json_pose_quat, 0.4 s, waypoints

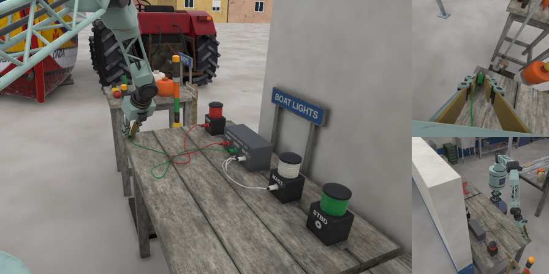R 1059 -392 30, 55 16 -82, 28 -96 0, 26. Camera -251 -225 599, 83 -36 -42, -39 -92 3
{"arm": {"position": [1.059, -0.392, 0.030], "rotation": [0.044, -0.944, -0.134, -0.297], "gripper": 0.026}}

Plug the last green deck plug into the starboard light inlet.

{"arm": {"rotation": [0.043, -0.944, -0.134, -0.298], "gripper": 0.000}}
